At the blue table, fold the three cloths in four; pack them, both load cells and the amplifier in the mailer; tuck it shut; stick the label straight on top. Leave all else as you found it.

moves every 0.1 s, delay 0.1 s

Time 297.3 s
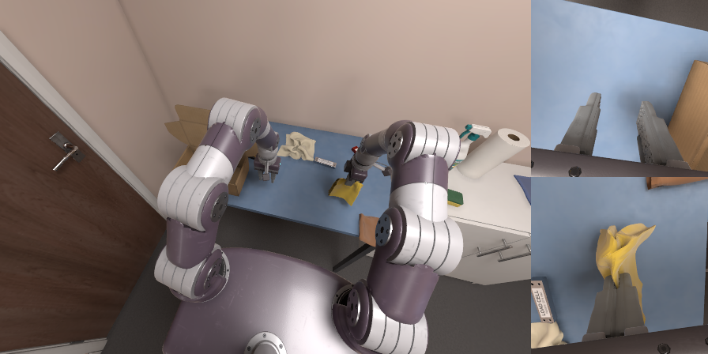C555 R585676365502600507475507403004e570570314 L500680371499600500403500524041e484569330

R505500512519500494500
R504501512519500494500
R504501513519500495500
R503502511516500496500
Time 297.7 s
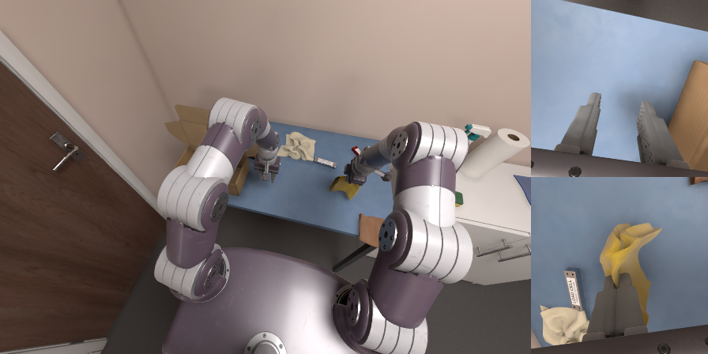C555 R587677371510594533478535409004e570568311 L501680371500600500403500524041e484569330

R503504508514500496500
R502505507513500497500
R501504506511500497500
R501503505508500497500
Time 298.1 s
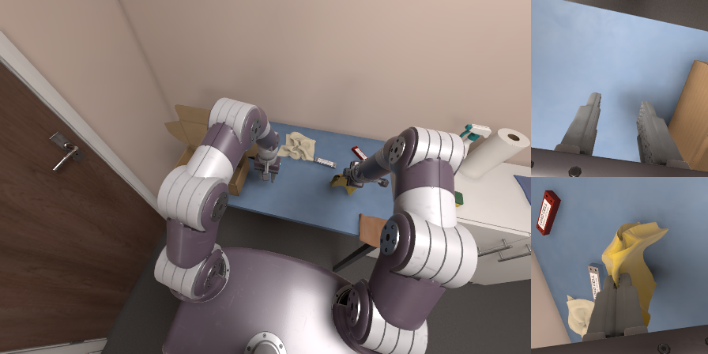C555 R589679375515584552480554418004e570571311 L501680371499600500403500524041e484569330

R501503504507500498500
R501502503507500498500
R503502502507500497500
R501502503507500498500
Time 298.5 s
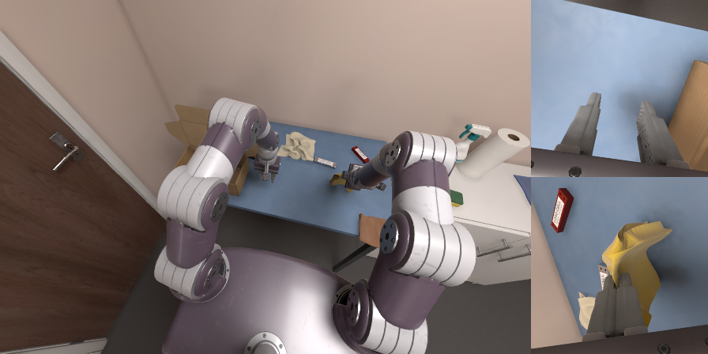C555 R589680377517578561482563425004e570574311 L501680371499600500403500524041e484569330

R499505502510500498500
R497508498513500497500
R496509487512500497500
R494510477508500497500
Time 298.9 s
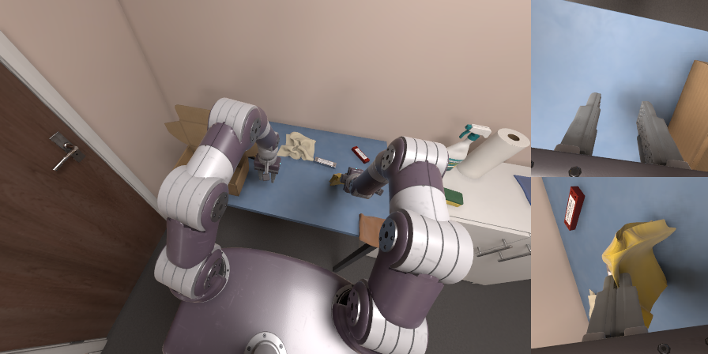C555 R589683378520568571484573434004e571579313 L500680371499600500403500524041e484569330

R493510471506500498500
R492511470506500498500
R492512471506500498500
R493512472506500498500
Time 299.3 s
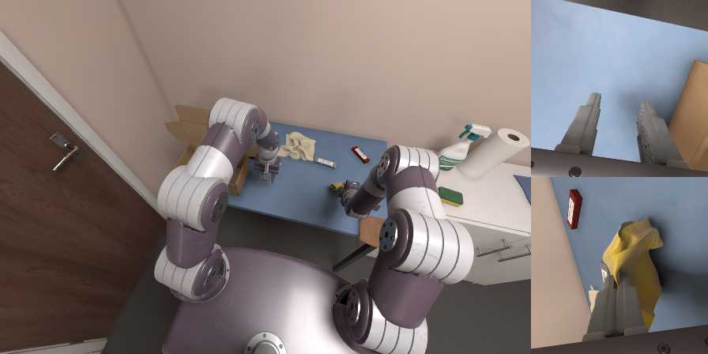C555 R587687368522560577487580442004e571585312 L501680371499600500403500524041e484569330

R493512471506500498500
R493513471506500498500
R493513472505500498500
R492513472505500498500
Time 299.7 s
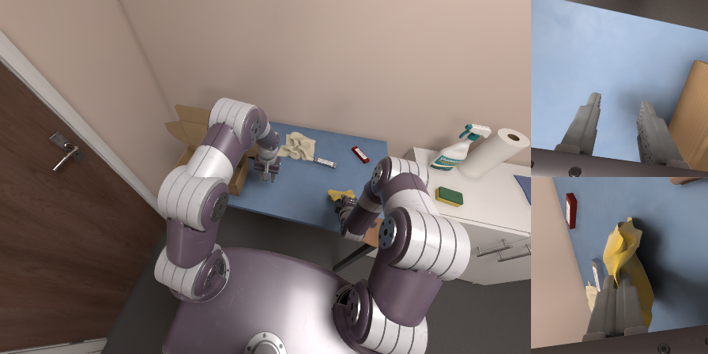C555 R584692357523554581489584448004e571594312 L501680371499600500403500524041e484569330

R492513471505500498500
R492512471506500498500
R493511471506500498500e486520451 Le500501502
R492510471506500498500e487520456 Le500500502
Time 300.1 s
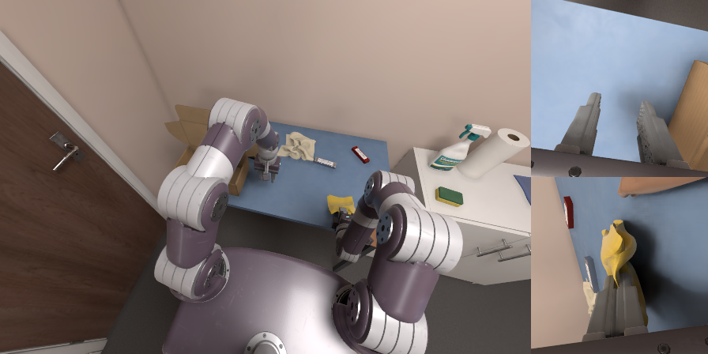C555 R581699344525546585491589454004e572606311 L501680371500600500403500524041e484569330

R491509467506501498500
R491509466505501498500e500531497 Le500500502
R492508469505500498500e504534505 Le501500503
R493507471505500498500e504531500 Le501500503
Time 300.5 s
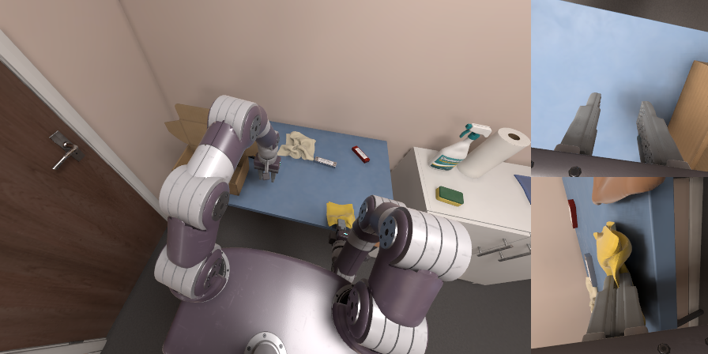C555 R578702333527538588493592462004e569614300 L501679372500600500403500524041e484568331

R496503481
R498500491
hold
R499500499
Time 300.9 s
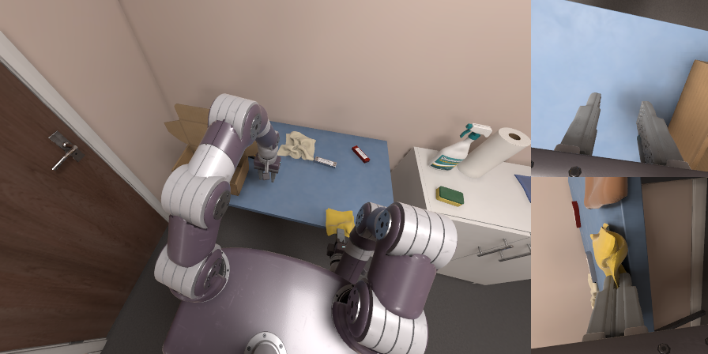C555 R576704324528534590495594466004e570622299 L500679371499600500403500524041e484568331

hold
R500501500 L500497499
L500493499
L500489499
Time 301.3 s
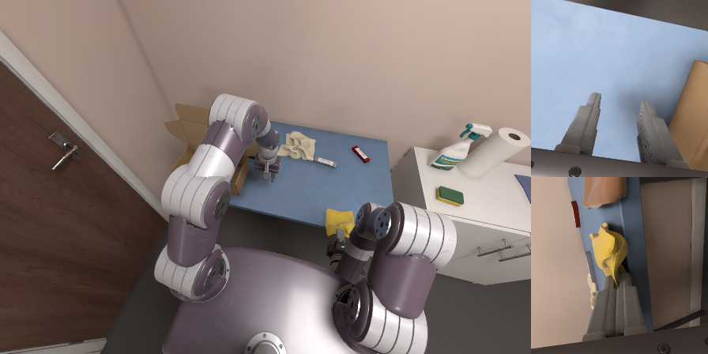C555 R576704324528534590495594466004e570623299 L501679371499600500403500524041e484568331

hold
hold
hold
hold
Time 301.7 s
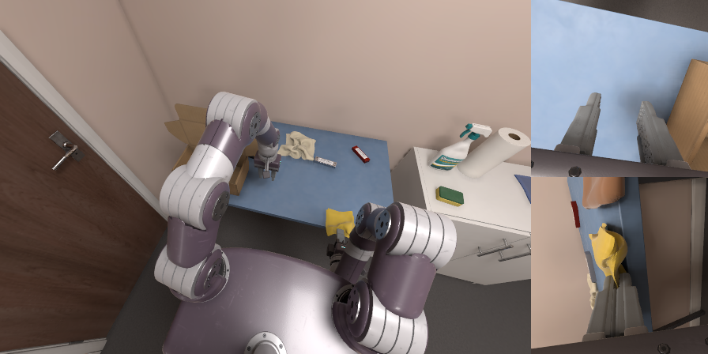C555 R576704324527534590495594466004e570623299 L501677372499600500403500524041e484566330

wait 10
R499497498500500500511
R499494497500500500526
R499493496499500500500
R499493497
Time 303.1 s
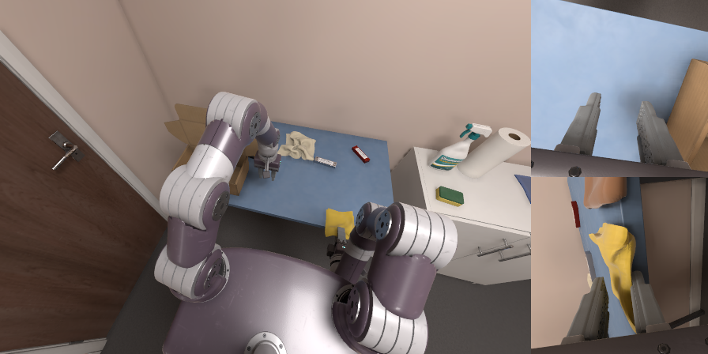C555 R576703324527535590495594465030e570622299 L501677371499600500403500524041e484566330

R499496498499500500500e502497505
R500498499e503501508
R500499499e504504508
R499499495e503504504
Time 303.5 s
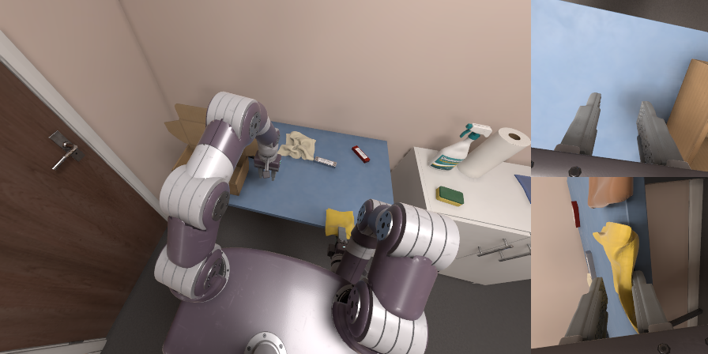C555 R576702323527536589495593464030e571620301 L501676372500600500403500524041e484566330

R498498492e501503500
Re500503500
R499499497
hold
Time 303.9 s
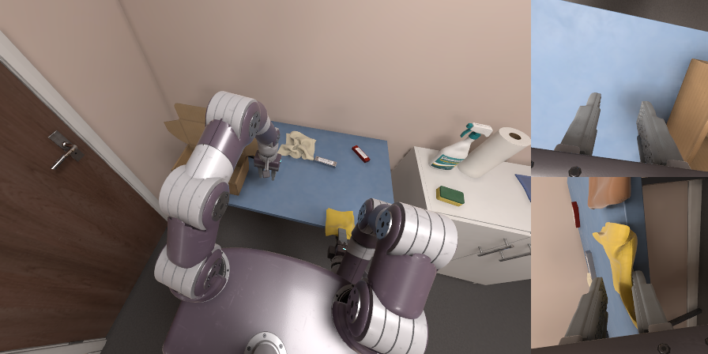C555 R575701321527536589495593464030e571621301 L501676372500600500403500524041e484566329

hold
hold
hold
Re500502505
Re501505508
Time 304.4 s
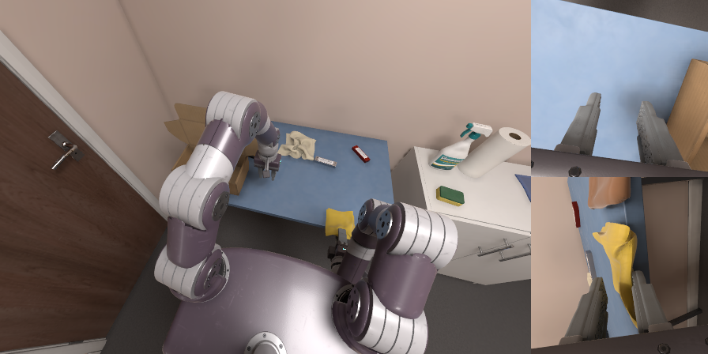C555 R575701321527536589495593464030e572621301 L501676372499600500403500524041e484566330

Re502506510
Re505510514 Le500501501
hold
hold
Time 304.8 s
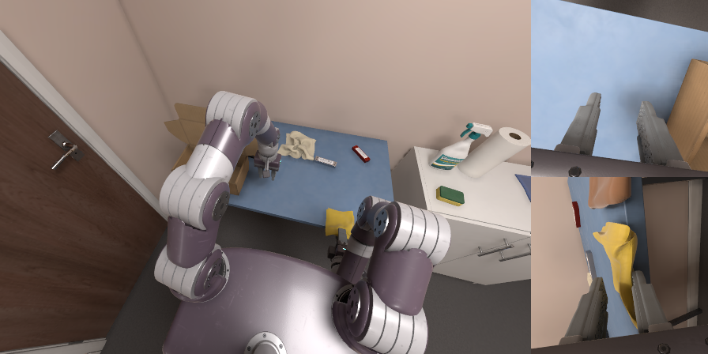C555 R575701321527536589495593464030e573623305 L501676372500600500403500524041e484565330

hold
hold
B496500500
B486500500
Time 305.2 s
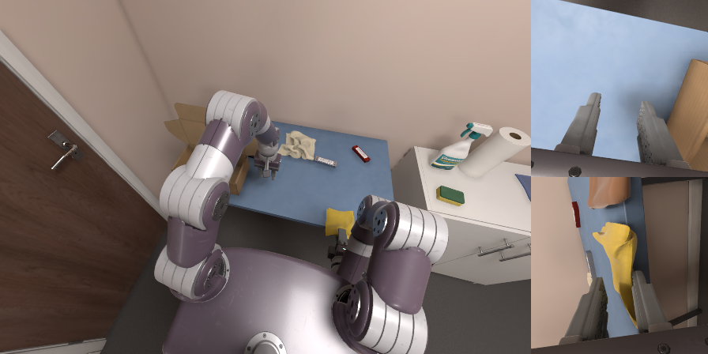C555 R575701321528536589495593464030e573624306 L501676371499600500403500524041e484565330

B476500501
B475500501
B485500500
hold
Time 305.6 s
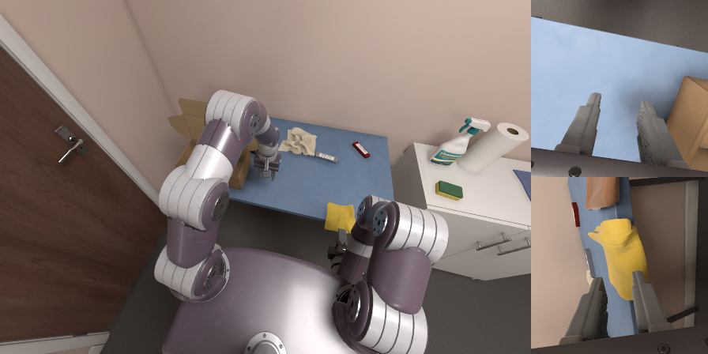C555 R575700321528535589495593465030e574624308 L501675372500600500403500524041e484565331

hold
hold
hold
hold
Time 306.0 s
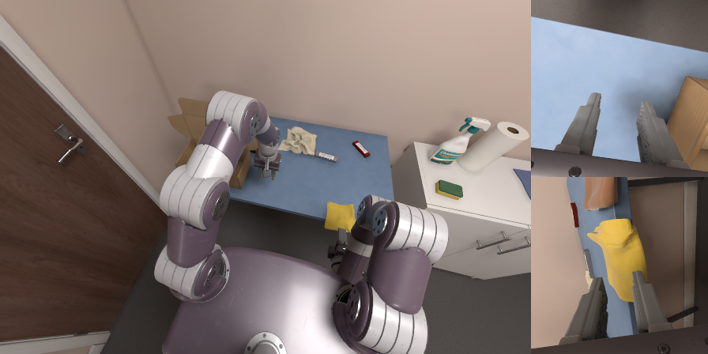C556 R575701321527536589495593464030e573624304 L501676371499600499403500524041e484565328

hold
hold
hold
hold
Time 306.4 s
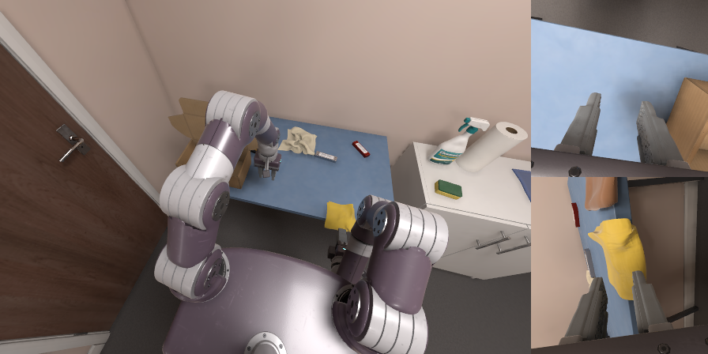C555 R575701321528536589495593464030e573624306 L501676372499600500403500524041e484565330

hold
R499497498 L499497498
R499491499e500492500 L499491499e500492500
R500483499e500483500 L500483499e500484501
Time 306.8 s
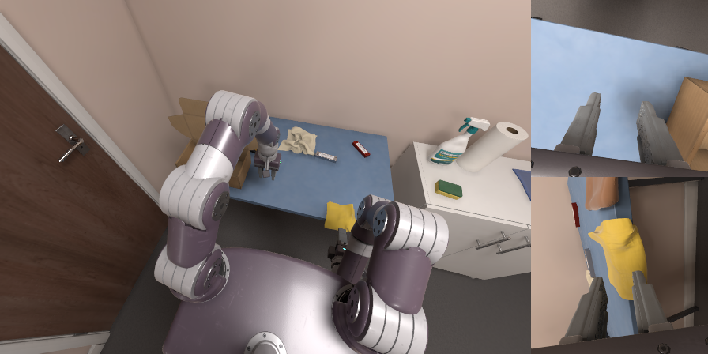C555 R575700321527536589495593464030e573624306 L501675371499600500403500524041e484565329

R500477499e500477500 L500476500e500478501
R500475499e500476501 L500475499e500477500
R500478499e500478501 L499478499e500479501
R499484499e500485500 L499485499e501485502
